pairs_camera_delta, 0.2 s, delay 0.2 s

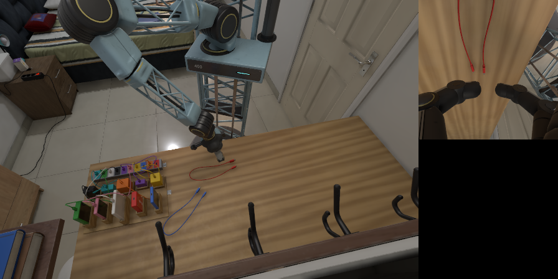R 49 55 1015, 29 42 86, -28 -82 50, 21, tips 0 -24 158, 30 125 157, 0 21 160, -30 121 160. Camera 1016, -4 -58 -81

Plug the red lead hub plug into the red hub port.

position x=+32 y=+7 z=+26 rotation rx=+2.0 ry=+6.1 rz=-4.1 grip=+1 thumb thumb_x=+0 thumb_y=+0 thumb_z=+0 index index_x=+0 index_y=+0 index_z=+0 middle middle_x=+0 middle_y=+0 middle_z=+0 ring ring_x=+0 ring_y=+4 ring_z=-4
